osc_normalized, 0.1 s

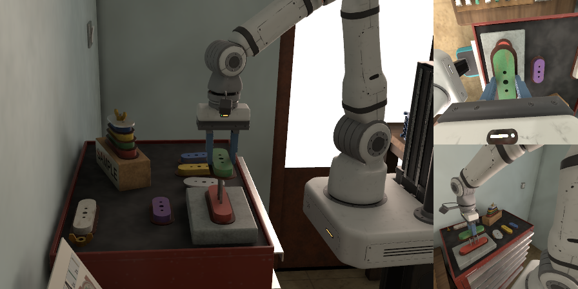R 449 116 1115, 1 0 -100, 100 -7 1, 40. Base. Camera 691 1250 1568, -19 -92 -34, -98 19 3

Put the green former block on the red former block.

[0.000, 0.000, -0.006, 0.000, 0.000, 0.000, 0.48, 0.000, 0.000, 0.000]
